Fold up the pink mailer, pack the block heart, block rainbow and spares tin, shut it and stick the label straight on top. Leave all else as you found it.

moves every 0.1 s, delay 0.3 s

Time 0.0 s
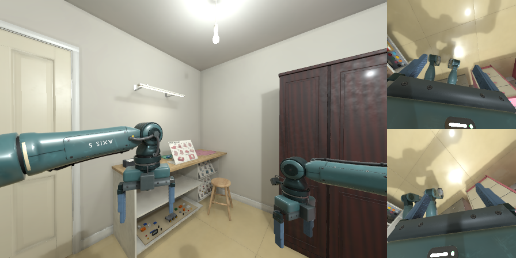C500 R577586348500600500595500530110e616527283 L469559335501600500595499531110e423516277 E482501

hold
E498510
E494535
E488569
E482600
E479619
E479619
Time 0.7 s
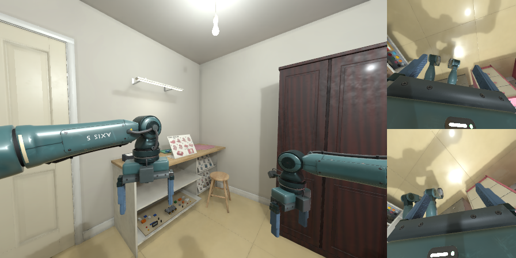C505 R575584348500600500595500531110e616526284 L468557334501600500595499532110e423514276 E482505

E482601
E488567
hold
hold
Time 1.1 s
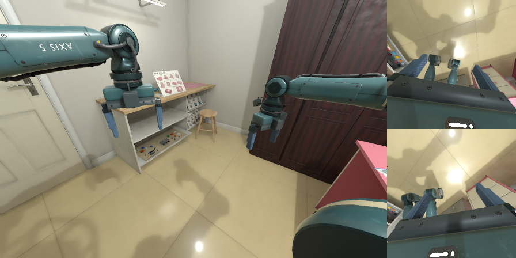C528 R566575354500600500592500538110e611516293 L460547332501600500592499539110e419505270 E477529

hold
hold
hold
hold
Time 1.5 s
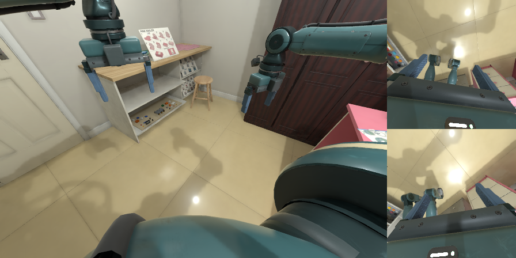C542 R561569358500600500591500542110e608510300 L455542332501600500590499543110e417499268 E475542

R486506503500502514460 L501503494500493498460
R472512507501505528460 L501506489499486497460
R468511511501508535460 L501507486499482496460
R470506513501510535460 L501507486499482496460
R474501515501512534460 L501507486499483495460
R479498517501514533460 L501507487499483496460
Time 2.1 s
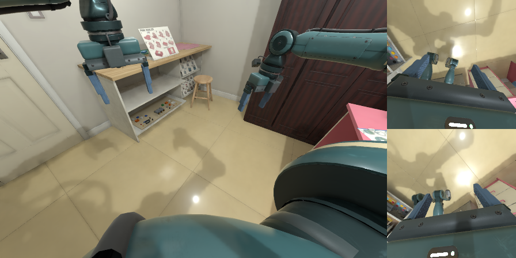C542 R557571359487599501591512540101e611517299 L455543330503600500587498549102e415499267 E475542

R483496519499515532460 L501507487499483496460
R486495521498516532460 L502507487499483496460
R488496523496517531460 L501507487499482495460e488496487
R490497524494517531460 L501507487499482496460
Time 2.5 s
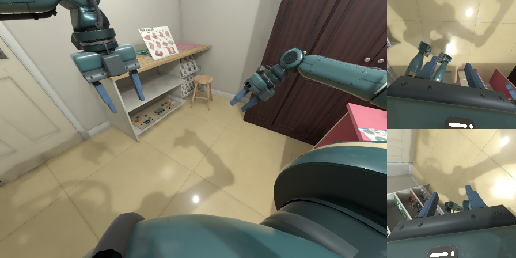C542 R544573366437577510577559525061e617536296 L456546324509600500569494572061e408499263 E475542

R489500525490517530466e496525501 L501506486499483496466
R485504525487515529500e489542504 L501507487499483496500
R473507522484510524500e478554512 L501507488499484496500
R461510518481505521500e470551518 L501506489499485496500
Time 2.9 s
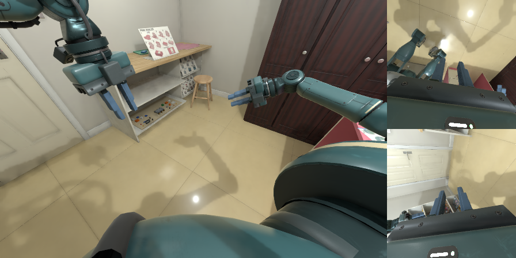C542 R539572375413543525546589505025e618549293 L457549318515599502548491587025e403497258 E475542

R449509513480500515500e464540525 L501506489499485496500
R439508506479494507500e460525532 L500506488499484496500
R435507501479490496500e460506539 L500507487499483496500
R439508497479488485500 L500507487499483496500
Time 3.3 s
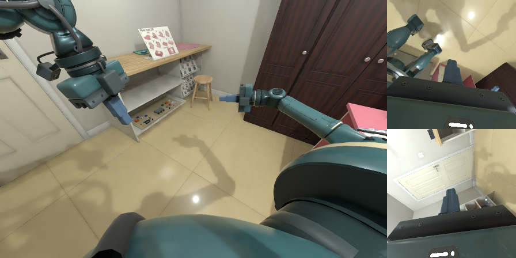C542 R527575384407516532509597478000e610568298 L457552313520598505525490596000e399497253 E475542

R457510498482491476500 L501507487499483496500
R480511502485497469500 L501506487499483496500
R503510508488503466500 L501506487499482496500
R521507514491508466500 L500507487499483496500
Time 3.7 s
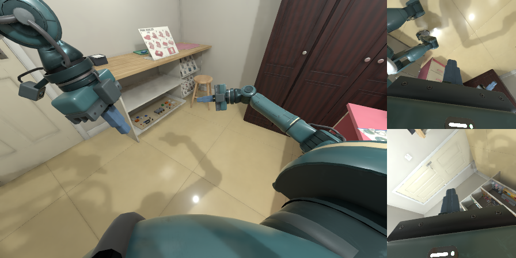C542 R504577385404522518512588454000e592572314 L457555308524597508503491600000e395496247 E475542

R536503519493513467500 L501507487499483496500
R547497521495517469500 L500507488499483496500e497493484
R556492521496520471500 L500506488499483496500
R562487520497523473500 L500506487499482496500
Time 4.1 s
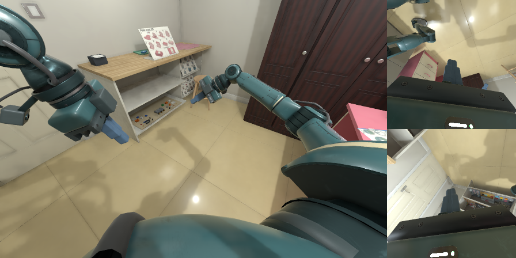C542 R499582388426567507549560436000e583560325 L458558302527595514474493596000e392494241 E475542

R567482517499525474500e504475501 L500507487500482496500
R569479514500526476500e507472499 L500507488500483496500
R554482510500521483500 L500505491499487496500
R525492504500510492500
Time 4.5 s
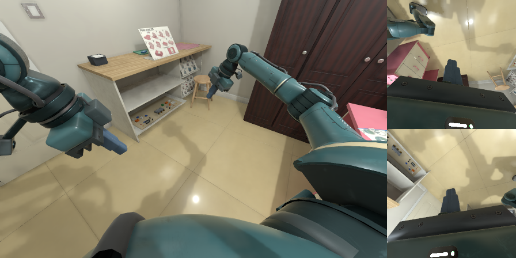C542 R518579396460590516550536421000e582548328 L458560297528594519453497588000e391491235 E475542

L500501499
R500501500
hold
Le496506503
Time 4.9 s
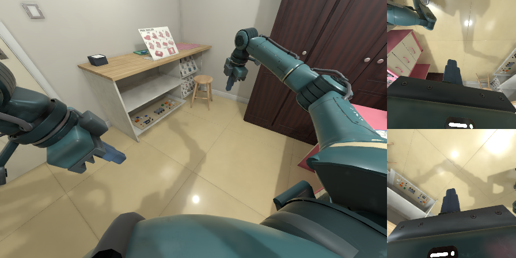C542 R542571401493597523531524408000e584540327 L458563293529593524435500576000e391490231 E475542

Le488518507
Le483528510
L500500500e483531511
L501500500e485532512
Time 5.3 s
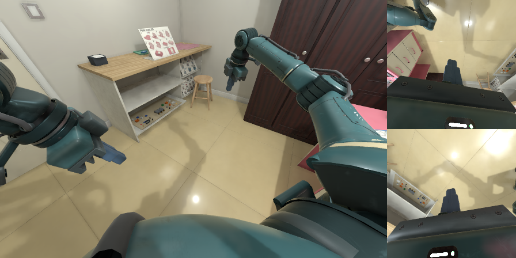C542 R542572401494597523531524408000e584540327 L458563293529593524435501576000e390491231 E475542

Le487532513
Le489533513
L501500500e491533513
Le493533513
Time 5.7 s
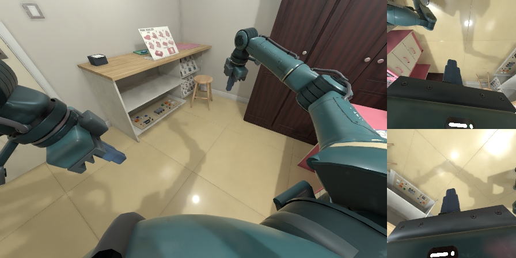C542 R542571401494597523531524408000e584540327 L458563293529593524435500576000e383503235 E475542

Le495534513
L500500500e497534513
Le500534514
Le501536514
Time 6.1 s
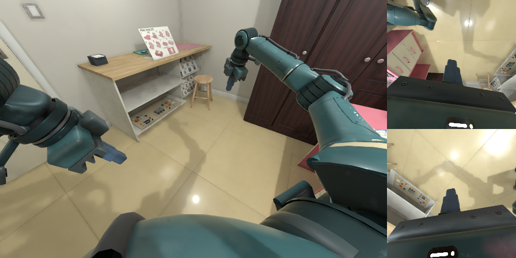C542 R542571401494597523531524408000e584540327 L458563293529593524435500576000e379517241 E475542

L501500500e503536514
Le506537514
Le507533513
Re500501500 L500500500500500500500e507526510
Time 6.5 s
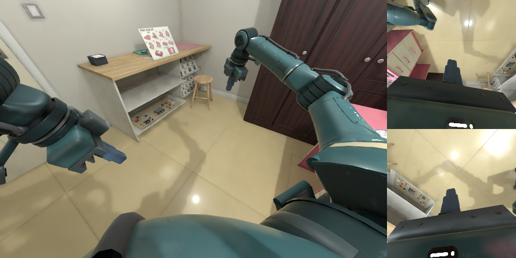C542 R542571401494597523531524408000e584540327 L458563293528593524435500576000e379531246 E475542

hold
hold
hold
hold
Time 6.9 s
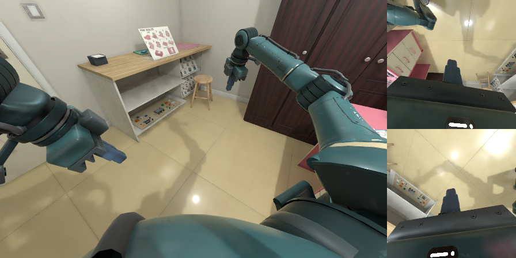C542 R542571401494597523531524408000e584541328 L458563293528593524435500576000e381541251 E475542

hold
B501499500
B503497501
B504496501
B505494502
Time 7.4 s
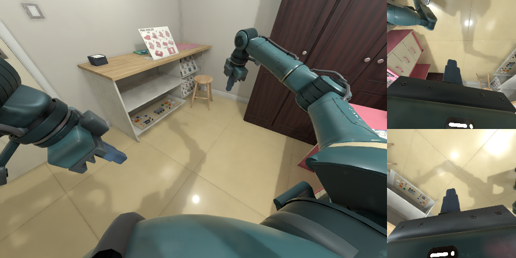C542 R542572401494597523531524408000e584541327 L458563293528593524435500576000e381544251 E475542

B507493502
R500500500 B508491503
B510490503
B511488504
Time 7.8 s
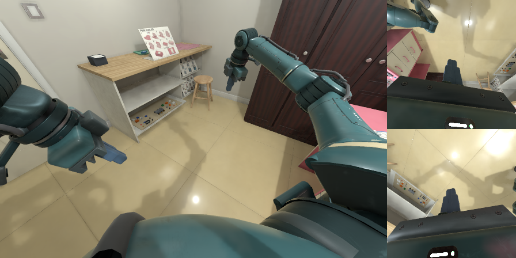C542 R542572401494597523531524408000e584541327 L458563293528593524435500576000e381544251 E475542

B512487504
B513485504
B515484505
B517483505
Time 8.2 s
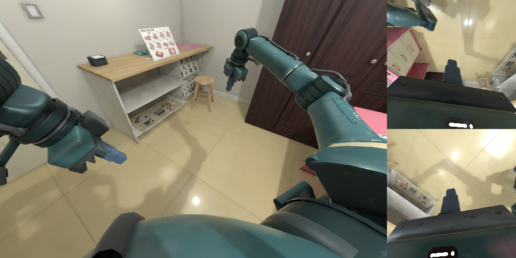C542 R542572401494597523531524408000e583541326 L458563293528593524435500576000e381544251 E475542

B518481506
B519480506
B520479506
B521477507
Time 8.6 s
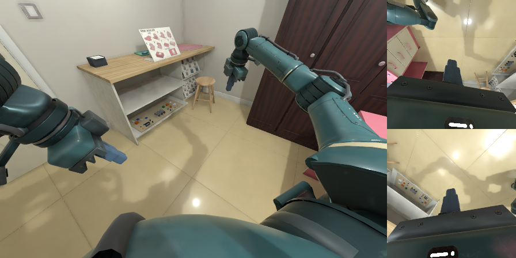C542 R542572401494597523531524408000e583541326 L458563293528593524435500576000e381544250 E475542

B522476507
B524475508
B525474508
B526473508
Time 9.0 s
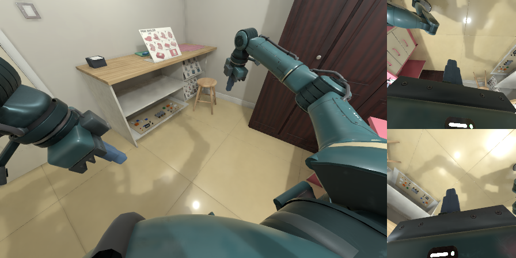C542 R542572401494597523531524408000e584541327 L458563293528593524435500576000e381544251 E475542

B527471508
B528470509
B529469510
B530468510
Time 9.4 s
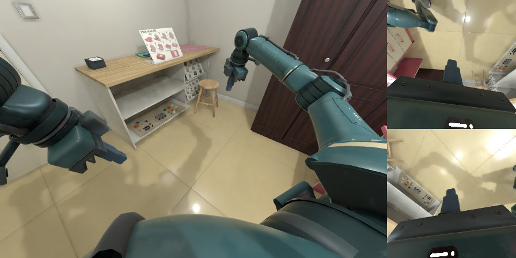C542 R542572401494597523531524408000e583541325 L458563293528593524435500576000e381544250 E475542

B531468510
B532467510
B533465510
B533465510
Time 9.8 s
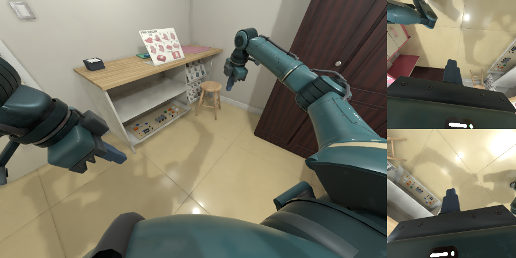C542 R542572401494597523531524408000e583541325 L458563293528593524435500576000e381544250 E475542

B534464511
L500500500 B535463512
B535463512
B536462511
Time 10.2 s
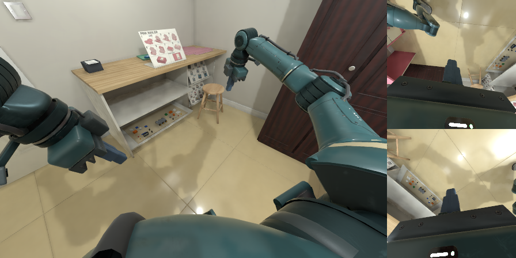C542 R542572401494597523531524408000e583541327 L458563293528593524435500576000e381544251 E475542

B537462511
B538461512
B538460513
B538460512
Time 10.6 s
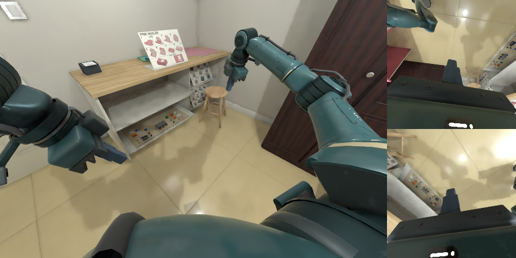C542 R542572401494597523531524408000e583541325 L458563293528593524435500576000e381544249 E475542

B538459512
B539458512
B540458513
B540458513
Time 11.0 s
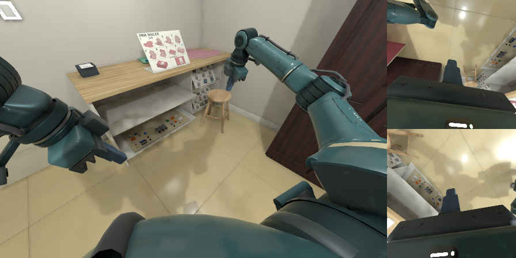C542 R542572401494597523531524408000e583541325 L458563293528593524435500576000e380544249 E475542

B539459513
B540459512
B540458513
B540457513
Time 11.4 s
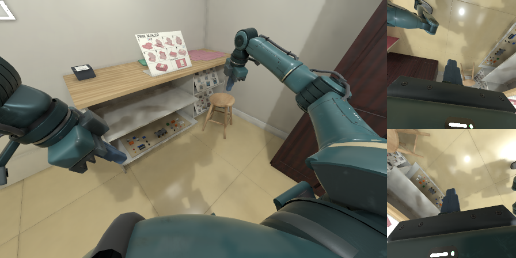C542 R542572401494597523531524408000e583541324 L458563293528593524435500576000e380544249 E475542

B540458513
B540459512
B540459513
B540458513
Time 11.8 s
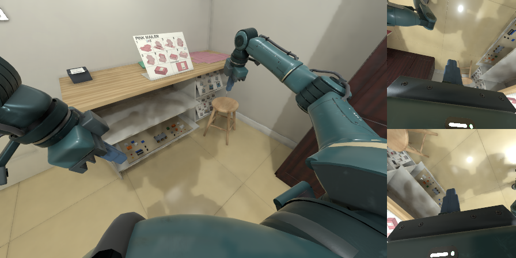C542 R542572401494597523531524408000e583541324 L458563293528593524435500576000e380544249 E475542

B539458513
B539459512
B538460512
B538460512
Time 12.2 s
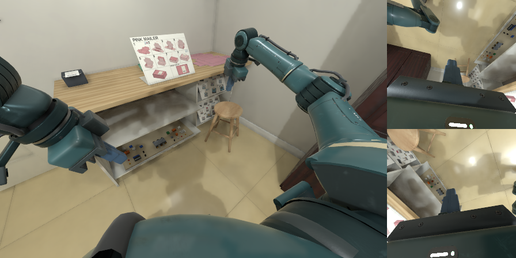C542 R542572401494597523531524408000e584541327 L458563293528593524435500576000e381544251 E475542

B538460512
B538461512
B537461512
B536461512
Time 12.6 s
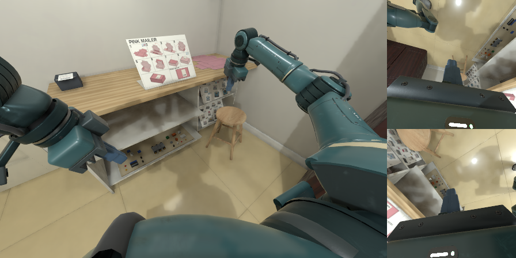C542 R542572401494597523531524408000e583541324 L458563293528593524435500576000e380544249 E475542

B536462511
B535463511
B534464511
B534464511
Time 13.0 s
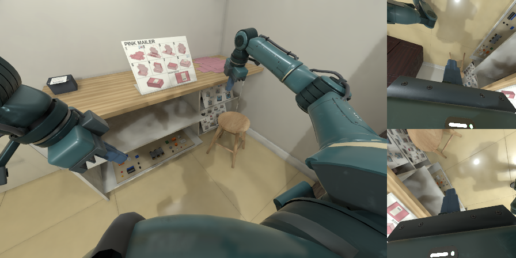C542 R542572401494597523531524408000e583541325 L458563293528593524435500576000e380544249 E475542

B533466510
B532467510
B531467510
B530468510
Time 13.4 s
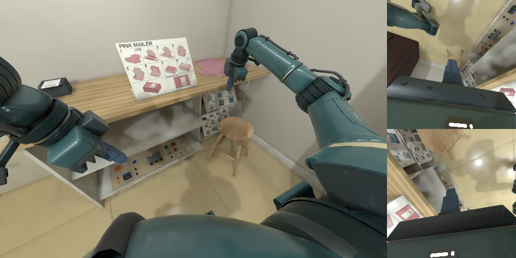C542 R542572401494597523531524408000e583541325 L458563293528593524435500576000e381544249 E475542

B529469509
B528470509
B527471509
B526473508
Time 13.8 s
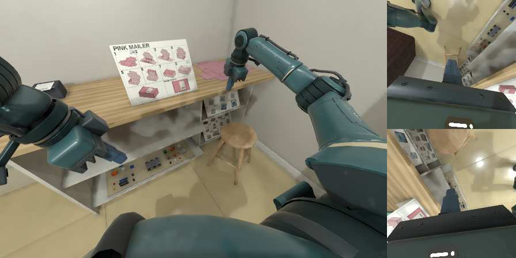C542 R542572401494597523531524408000e583541325 L458563293528593524435500576000e381544250 E475542

B525474508
B523475508
B522476507
B522477507
